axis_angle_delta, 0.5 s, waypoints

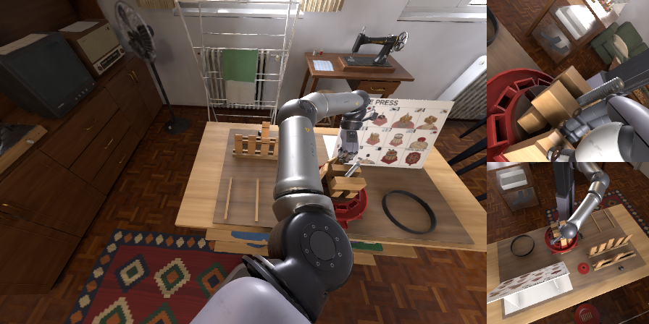R 114 -605 176, 2 -5 -100, -63 78 -5, 4, tips 13 31 104, 20 47 105, 6 48 105, -8 30 53. Base. Head -46 53. Camera 102 -56 684, 42 -43 -80, -72 -70 0

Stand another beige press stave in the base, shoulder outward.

position: 0.2 0.0 1.4; rotation: 0.06 0.06 1.00 0.5; gripper: 1.4; thumb: 0.0 -0.6 0.0; index: 0.0 0.6 0.0; middle: 0.0 0.6 0.0; ring: 0.0 0.1 0.0
base: 0.0 0.0 0.0
